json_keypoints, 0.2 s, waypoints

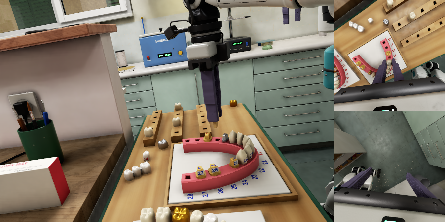R 407 -375 261, 0 0 -100, 0 -100 0, 128. L 231 523 118, 0 0 -100, 36 -93 0, 20. Base. Camera -113 957 322, 72 -62 -31, -68 -72 -16
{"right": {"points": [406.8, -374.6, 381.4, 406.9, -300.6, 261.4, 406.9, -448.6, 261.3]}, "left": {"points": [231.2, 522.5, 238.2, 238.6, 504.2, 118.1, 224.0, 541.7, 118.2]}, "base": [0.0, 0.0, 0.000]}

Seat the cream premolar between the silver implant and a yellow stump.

{"left": {"points": [231.2, 522.5, 233.2, 236.5, 509.2, 113.1, 226.0, 536.7, 113.2]}}
